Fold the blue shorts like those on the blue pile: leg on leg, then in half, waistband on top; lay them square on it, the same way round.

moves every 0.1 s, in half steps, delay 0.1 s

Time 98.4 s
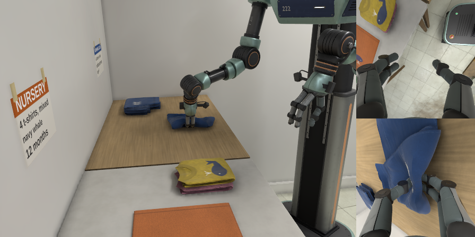C519 R507624582495587550507550414004t500489643i512511645m488511645e574553595 L588582461471596497580526554071t500545646i512457646m488456647e669555501

Rm500481491
hold
hold
Ri500482492
hold
hold
Rt500522487
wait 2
R501498502
R501496502
R502492503
R501490504497500500500
R501486504
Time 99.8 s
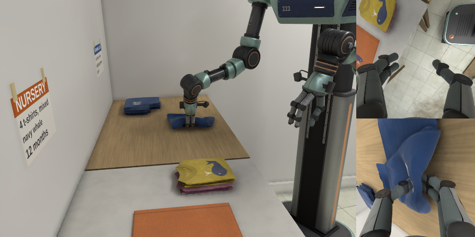C519 R507623582496587550507550413003t500490643i512510645m488510645e574553595 L588582461471596497580526554071t500545646i512457646m488456647e669555501

R501482504497500500500
R501480504497500500500
R501478504497500500500
R502476506497500500500
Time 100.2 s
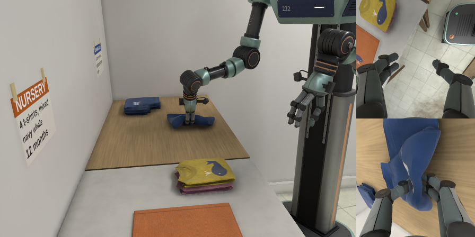C519 R506620583496588547507548412003t500490643i512510645m488510645e575553597 L588582461471596497580526554071t500545646i512457646m488456647e669555501

R500474507496500501500
R500474507496500501500
R501472509494500499500
R500472510494500499500
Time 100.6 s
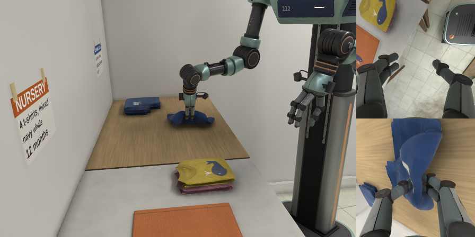C519 R506615584496589545507545411003t500490643i512510645m488510645e575554601 L588582461471596497580526554071t500545646i512457646m488456647e669555501

R501472512494500499500
R501474512493500500500
R501472512492500499500
R499472513492500499500
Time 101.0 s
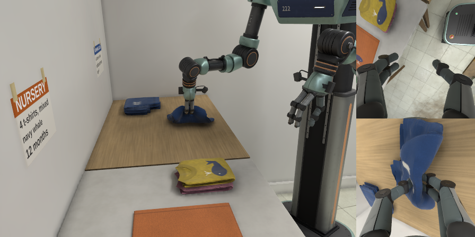C519 R506609586496592540507540409003t500490643i512511645m488510645e575553606 L588582461471596497580526554071t500545646i512457646m488456647e669555501

R501474514493500500500
R501476514493500500500
R501476512492500499500
R501478512493500497500
